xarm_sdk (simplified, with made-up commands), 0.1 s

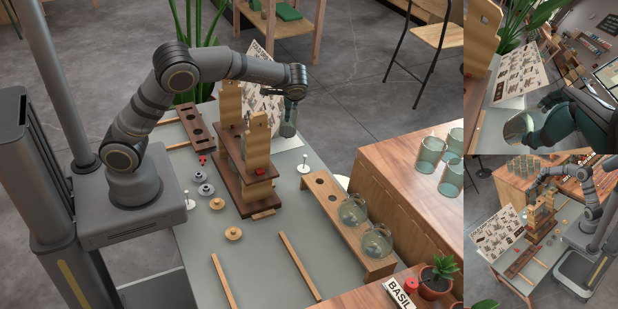R 553 66 303, -3 5 -100, 62 78 3, 49, tips 13 8 105, 18 69 105, 3 69 105. Base. Camera 72 -788 1011, 24 70 -67, 94 -34 -3
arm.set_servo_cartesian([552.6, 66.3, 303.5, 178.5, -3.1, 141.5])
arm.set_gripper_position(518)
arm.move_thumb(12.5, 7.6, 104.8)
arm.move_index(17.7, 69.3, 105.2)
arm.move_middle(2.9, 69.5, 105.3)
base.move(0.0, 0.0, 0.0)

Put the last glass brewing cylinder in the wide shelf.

arm.set_servo_cartesian([502.6, 111.7, 323.8, 178.7, -2.4, 145.8])
arm.set_gripper_position(362)
arm.move_thumb(13.8, 30.3, 101.8)
arm.move_index(17.1, 54.4, 103.3)
arm.move_middle(3.3, 61.8, 104.1)
base.move(-0.1, 0.0, 0.0)
